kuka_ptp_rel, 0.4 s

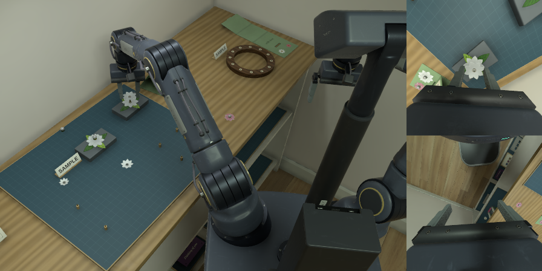R joints -27 13 7 99 -18 80 39, 367 -89 1110, 0 0 -100, 0 100 0, 110. L joints 26 43 -14 59 -7 68 -18, 510 540 923, 0 0 -100, -26 97 0, 44. Torso joints 514. Base. Camera -599 264 1930, 69 1 -73, 8 -99 6

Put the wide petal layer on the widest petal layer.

L: PTP_REL {A1 0.08, A2 0.30, A3 0.01, A4 0.54, A5 0.02, A6 -0.85, A7 0.07}
L: GRIP(41.4)
